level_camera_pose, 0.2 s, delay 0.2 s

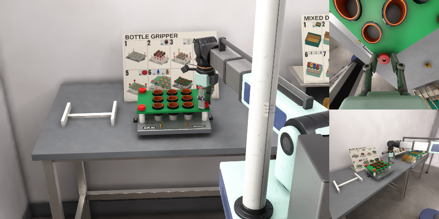R 133 809 1540, 0 100 0, 57 0 82, 36. Camera 923, -1 48 88, 100 3 0
R533702635500600500557500582036

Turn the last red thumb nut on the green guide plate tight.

R533702635500600500459500591037
